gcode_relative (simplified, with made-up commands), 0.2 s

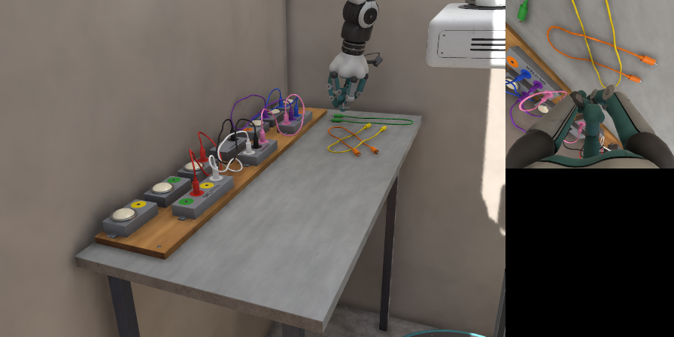R 419 -201 116, 19 -7 -98, 2 100 -6, 23, tips 0 22 113, -5 5 130, 8 12 146, 15 -17 85, -13 -4 147. Base. Camera 78 1074 473, 41 -83 -38, -91 -42 -5

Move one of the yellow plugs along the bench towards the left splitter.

G91 G1 X-3.1 Y-4.6 Z-1.2 A-2.2 B1.2 C2.6 S24.7
